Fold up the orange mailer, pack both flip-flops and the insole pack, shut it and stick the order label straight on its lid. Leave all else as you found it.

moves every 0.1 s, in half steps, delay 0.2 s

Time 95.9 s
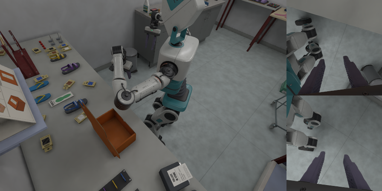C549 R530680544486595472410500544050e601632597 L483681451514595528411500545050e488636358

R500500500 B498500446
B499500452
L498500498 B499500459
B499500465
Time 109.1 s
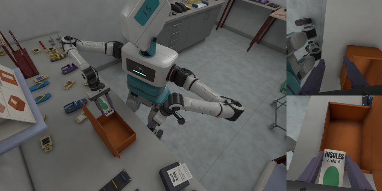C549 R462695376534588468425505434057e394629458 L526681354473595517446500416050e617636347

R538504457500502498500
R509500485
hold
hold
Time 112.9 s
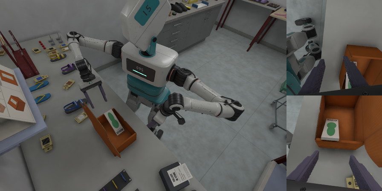C549 R441694394530588463421501439082e393634489 L526681354473595517446500416050e617636347

R405506550502524502500
R402508544502530502503
R398508538500534500500
R395510533500538500500
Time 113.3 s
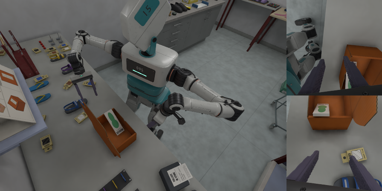C549 R422694407524588459413500450082e400642509 L526681354473595517446500416050e617636347

R391512529502544502500
R390512525502548502500
R390510521500550500500
R390510521500552500500
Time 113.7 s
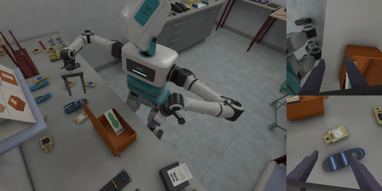C549 R398697415511588454403500477085e406646519 L526681354473595517446500416050e617636347

R390512521502552502500e500504498
R388512521502550502500e497504494
R388510519500550502500
R390510521500550502500
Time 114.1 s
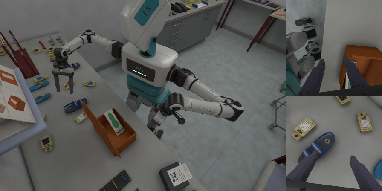C549 R374699420493588454401501516085e407647521 L526681354473595517446500416050e617636347

R390512521500552502500
R388510519500552502500
R388512521502550502500
R398510519502546502500
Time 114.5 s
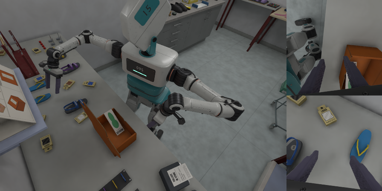C549 R349701425476588460415501553085e404645517 L526681354473595517446500416050e617636347

R439506511500530502500
R480502502
hold
hold
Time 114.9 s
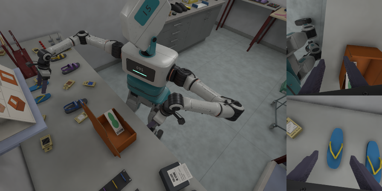C549 R329704429464588470436500577085e399643509 L526681354473595517446500416050e617636347

hold
hold
R485524487500500500497
R468548475500500500495
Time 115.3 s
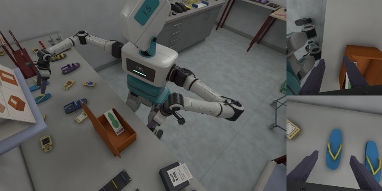C549 R329704429464588470436500577085e399643509 L526681354473595517446500416050e617636347

R464556471
R468552475
R474548480e486496457 Le498500500
R477546482500500500496
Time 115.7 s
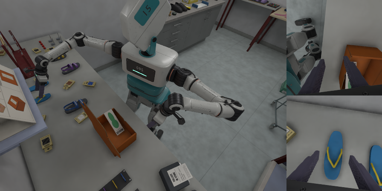C549 R322713424464588470436500577080e396642501 L526681354473595517446500416050e617636347

R479542482
R483542487
R491524491
R496506498
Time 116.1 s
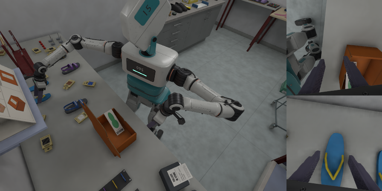C549 R317724420464589470436500577076e393642492 L526681354473595517446500416050e617636347

hold
R500500500500500500496
hold
hold
hold
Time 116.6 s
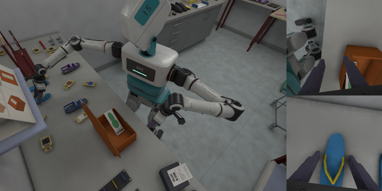C549 R316726420464588470436500577076e393643489 L526681354473595517446500416050e617636347

R500500502500500500496
hold
R500500500500500500496
hold
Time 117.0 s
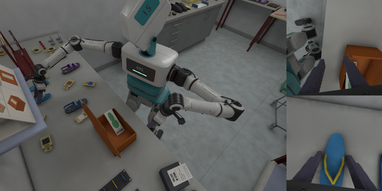C549 R316726420464588470436500577068e393643489 L526681354473595517446500416050e617636347

R500500500500500500496
hold
R500500500500500500496
hold
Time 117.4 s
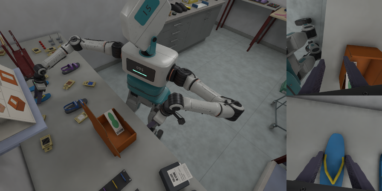C549 R316726420464588470436500577060e393643489 L526681354473595517446500416050e617636347

R500500500500500500496
hold
hold
R500500500500500502496
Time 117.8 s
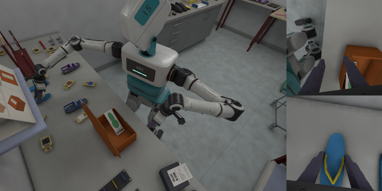C549 R316726420464588470436500577055e393643489 L526681354473595517446500416050e617636347

R500500500500500502496
R500500500500500500505
hold
R502494500500500500505
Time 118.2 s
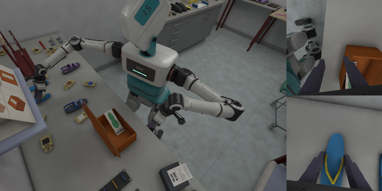C549 R316726420463588470436500577052e393643490 L526681354473595517446500416050e617636347

R515470511
R528444524500500500505
R534426529
R532420527500498498505
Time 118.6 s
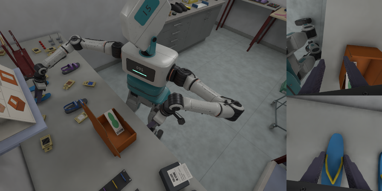C549 R318723421463588470436500577049e393643492 L526681354473595517446500416050e617636347

R532416523
R537414519500496498500
R553430509500484500505
R577456496500470500500
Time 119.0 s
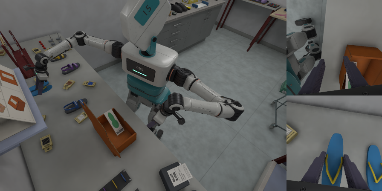C549 R325706427464588470436500577047e398642505 L526681354473595517446500416050e617636347

R596480486500458498500
R608494481500452498500
R614500478500448498500
R616500478500448498505e518516522
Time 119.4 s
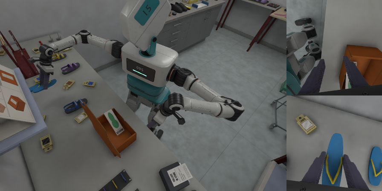C549 R341695426470588463422499562046e402644514 L526681354473595517446500416050e617636347

R614500478500448498500e513516517
R614500478500446498500e507508509
R616500478500446498500e504504504
R616500478500448498500
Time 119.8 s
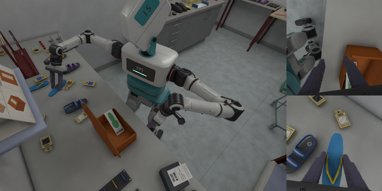C549 R366694422486588455404499528045e406647520 L526681354473595517446500416050e617636347

R614500478500450498500
R614498478500448498500
R612498475500450498500
R609500471500454500500
